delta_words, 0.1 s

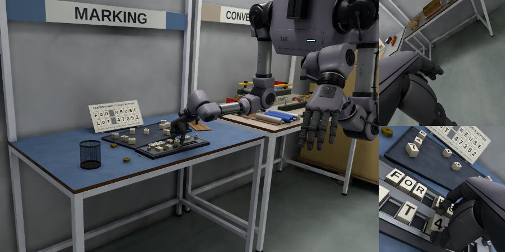R -25 459 1460, 0 100 0, -63 0 78, 13, tips 15 27 124, 22 65 125, 5 44 63, -12 42 56, -28 39 51. L 322 240 838, 0 100 0, 53 1 85, 96, tips 15 12 123, 26 -105 124, 5 -106 125, -16 -106 122, -40 -102 103. Base. Camera 501, 1 26 97, 100 -5 0

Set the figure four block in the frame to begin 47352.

R down 5 close 13t503514497i499486496m500500500r500500500l500500501 Lt500500500m500500500 B500500500
